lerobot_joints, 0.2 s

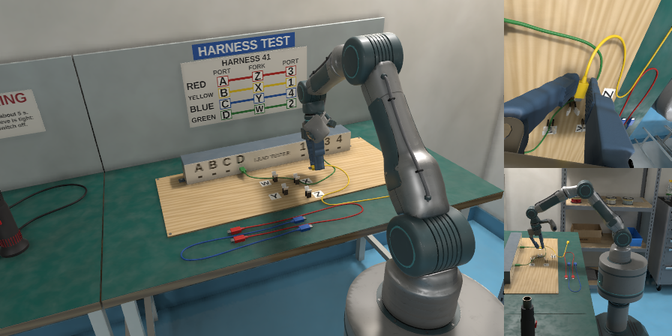R joints 5 35 87 0 72 -90, 575 -53 60, -25 1 -97, -96 9 25, 16. Torso joints 35. Base. Camera -435 517 679, 84 -28 -47, -35 -94 -7
{"j1.pos": 5.3, "j2.pos": 35.2, "j3.pos": 87.0, "j4.pos": -0.5, "j5.pos": 71.9, "j6.pos": -89.9, "grip.pos": 18, "t1.pos": 34.5, "forward.pos": 0.0, "left.pos": 0.0, "turn_left.pos": 0.0}

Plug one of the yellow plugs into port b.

{"j1.pos": 0.3, "j2.pos": 31.8, "j3.pos": 92.6, "j4.pos": 0.6, "j5.pos": 63.9, "j6.pos": -88.0, "grip.pos": 14, "t1.pos": 34.6, "forward.pos": -0.1, "left.pos": 0.0, "turn_left.pos": 0.0}
